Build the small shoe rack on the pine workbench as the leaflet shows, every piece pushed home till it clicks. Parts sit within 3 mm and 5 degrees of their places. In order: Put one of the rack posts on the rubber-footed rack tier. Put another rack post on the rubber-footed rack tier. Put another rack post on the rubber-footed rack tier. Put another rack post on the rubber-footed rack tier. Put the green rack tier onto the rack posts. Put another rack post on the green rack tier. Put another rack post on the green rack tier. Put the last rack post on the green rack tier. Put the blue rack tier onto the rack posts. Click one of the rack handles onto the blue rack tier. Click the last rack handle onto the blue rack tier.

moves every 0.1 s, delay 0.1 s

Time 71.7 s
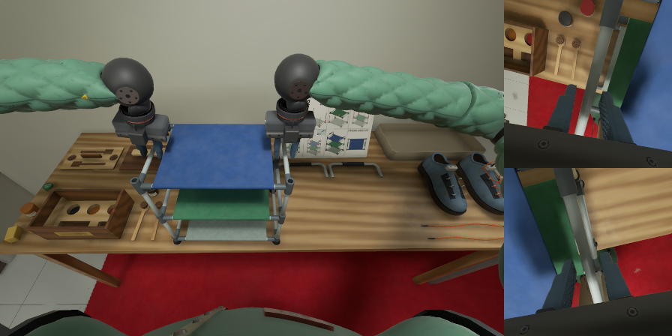C551 R522611351500600500600500499032e645576338 L431612352485599505599515499030e323544305 E500550

R511469517500492500506 L504480498e504489504
R519476533500485500500 L504477497e502487502
R526489545500480501500 L502478498
R531499553499476501500 L496482499
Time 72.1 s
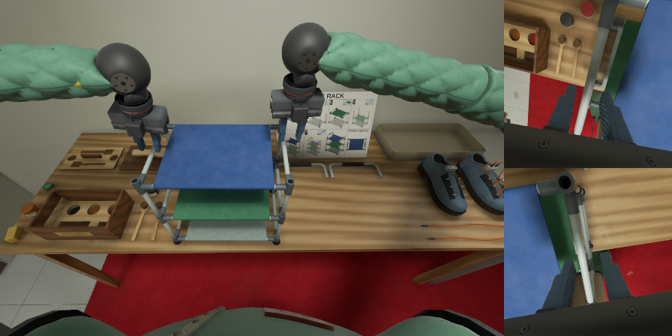C551 R526601359500600500599500511036e647570337 L432605352485599505599515499030e324540305 E500550

R530505552499476500500e510497492 L488486501
R525519544500476500500 L481491502
R521534537501475500500 L477493502
R517549529500475501500 L476493502
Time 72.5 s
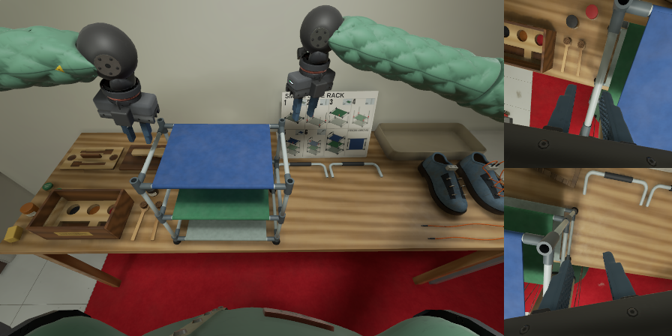C551 R537602380500600498590501544038e652569333 L428598352485599505599515499030e321539300 E500550

R515556525500475501500 L477493502
R515561524500475500500 L477494503e492501483
R514560524501475500500 L477494503e492500483
R513561524501475501500 L476493503e493500483
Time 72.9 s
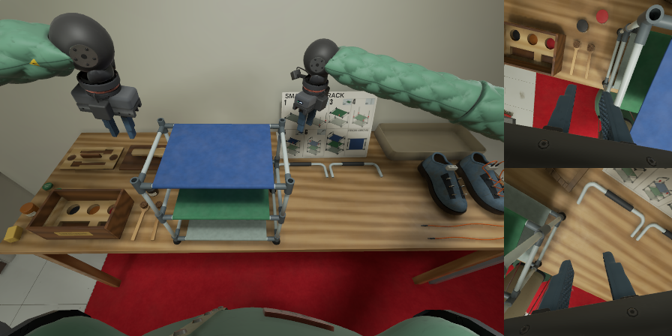C551 R544623392499600497569503572038e653578330 L418595354485599505599515499030e316540290 E500550

R513560523500475501500 L476494502
R513559522500476500500e491519503 L477494502
R514560523500476500500e490517504 L477494502
R514561523501475501500e488518505 L477494502
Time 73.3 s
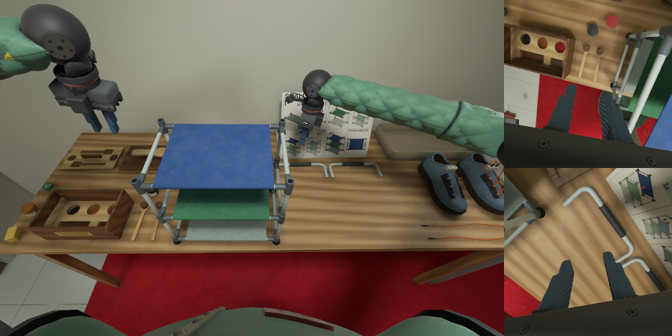C551 R549648402500600496539504592038e651586329 L408593355485599505599515499030e312542281 E500550

R514561522500476501500e486521505 L477493503
R511559518500480501500e485522505 L477493503
R508557514501485500500e484521506 L479494502
R505545507501491500500e487517504 L484496501
